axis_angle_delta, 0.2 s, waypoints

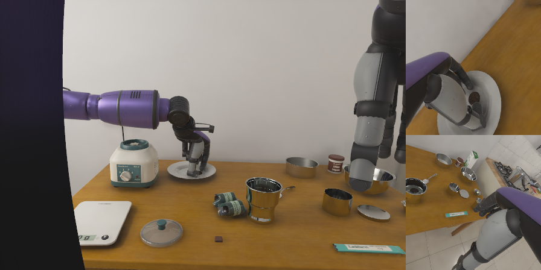R 612 -159 314, 0 0 -100, 100 0 0, 168, tips 26 -19 216, 37 182 218, 7 183 219, -22 184 213, -49 181 180. L 865 526 10, 0 0 -100, -91 -42 0, 25, tips 29 -46 196, 29 -118 198, 11 -76 130, -17 -71 116, -37 -68 104. Camera 138 -232 439, 68 69 -23, 72 -70 3

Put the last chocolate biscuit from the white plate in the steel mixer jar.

right position: 0.0 0.0 0.0; thumb: 0.0 0.0 0.0; index: 0.0 0.0 0.0; middle: 0.0 0.0 0.0; ring: 0.0 0.0 0.0
left position: -0.1 0.0 -0.2; gripper: 1.9; thumb: 0.0 -0.4 0.0; index: 0.0 0.4 0.1; middle: 0.0 0.0 0.0; little: 0.0 0.0 0.0
